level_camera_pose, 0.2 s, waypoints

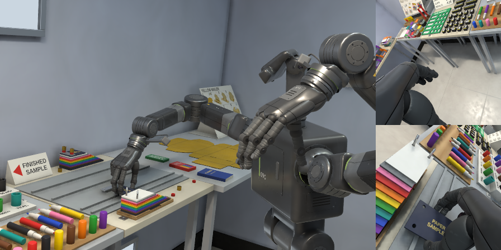R -156 524 1488, 0 100 0, -51 0 -86, 54, tips 15 13 125, 23 81 126, 6 81 125, -10 40 63, -21 39 57. L 169 201 794, 0 100 0, 95 0 31, 96, tips 15 12 123, 21 -106 124, 4 -106 125, -13 -107 122, -28 -104 102. Base. Camera 556, 2 19 98, 100 -10 0
R461631622500600500449500414054t500500500i500500500m500500500r500500500l500500500 L542550448500600500595500531096t500500500i500500500m500500500r500500500l500500500 B500500500

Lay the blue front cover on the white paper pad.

R461624622500600500439500421039t501512499i499493499m500494499r500500498l501501497
